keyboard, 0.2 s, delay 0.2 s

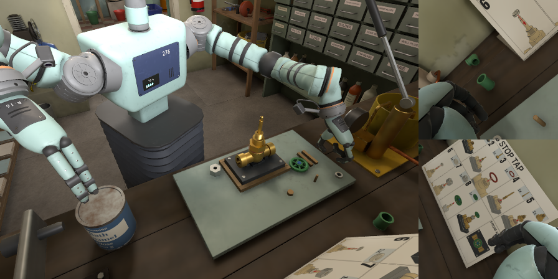R -200 238 207, 0 100 0, 77 0 -63, 81, tips 13 -10 103, 18 89 104, 3 90 105. L 321 440 427, -3 100 -1, -55 -1 83, 18, tips 14 -18 90, 14 -61 91, 5 -37 62. Base. Camera 533, -1 66 75, 100 2 0

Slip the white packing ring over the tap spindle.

L> d13 f15 s2 e2 z2
